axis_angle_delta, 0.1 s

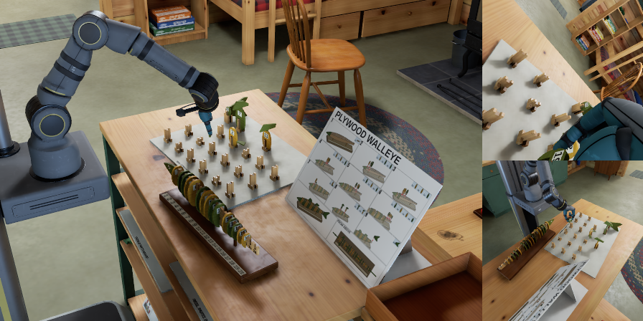R 494 -50 148, 17 -4 -98, 30 95 1, 11, tips 12 22 104, 13 55 105, 6 37 53. Base. Camera -118 -1549 1059, 36 76 -53, 90 -43 0

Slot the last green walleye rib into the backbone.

position: -1.4 -7.5 0.0; rotation: 0.00 0.00 -1.00 11.5; gripper: 0.0; thumb: 0.2 1.9 -0.6; index: 0.3 -1.8 -0.7; middle: 0.0 0.0 0.0
